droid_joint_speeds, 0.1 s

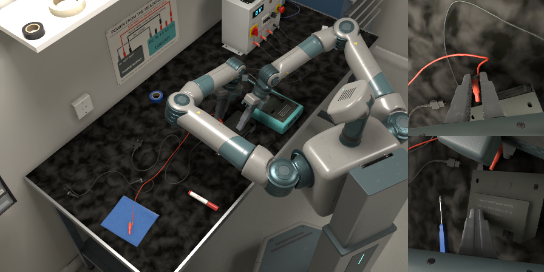R joints 109 10 -106 109 -73 41 -109, 469 176 61, -7 52 -85, 35 -79 -51, 0. L joints 102 32 -103 103 -86 98 75, 590 216 26, -3 29 -96, 10 -95 -29, 15. Torso joints 635. Base. Camera -600 790 1501, 59 -25 -77, -42 -91 -3

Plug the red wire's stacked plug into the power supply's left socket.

[0.00, 0.00, 0.00, 0.00, 0.00, 0.00, 0.00, 1.00, 0.00, 0.01, 0.01, 0.11, 0.02, 0.00, 0.10, 1.00, 0.000, 0.000, 0.000, 0.00]
